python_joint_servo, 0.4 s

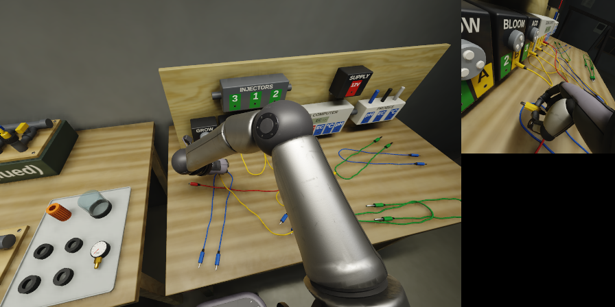R joints 117 0 38 89 94 74 3, 546 -56 61, 46 2 -89, -9 -99 -7, 2, tips 12 28 91, 16 46 92, 6 38 52, -9 37 46. Torso joints 710. Base. Head -12 48. Camera 128 -17 601, 66 -14 -74, -21 -98 0
arm.servo_j([2.042, 0.003, 0.665, 1.562, 1.636, 1.287, 0.060])
arm.gripper.move(0.002)
arm.move_thumb(0.012, 0.028, 0.091)
arm.move_index(0.016, 0.046, 0.092)
arm.move_middle(0.006, 0.038, 0.052)
arm.move_ring(-0.009, 0.037, 0.046)
torso.move(0.710)
base.move(0.000, 0.000, 0.000)
head.move(-0.209, 0.836)

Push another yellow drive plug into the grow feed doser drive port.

arm.servo_j([1.983, -0.041, 0.655, 1.411, 1.657, 1.326, -0.028])
arm.gripper.move(0.000)
arm.move_thumb(0.014, 0.039, 0.085)
arm.move_index(0.019, 0.034, 0.084)
arm.move_middle(0.006, 0.038, 0.053)
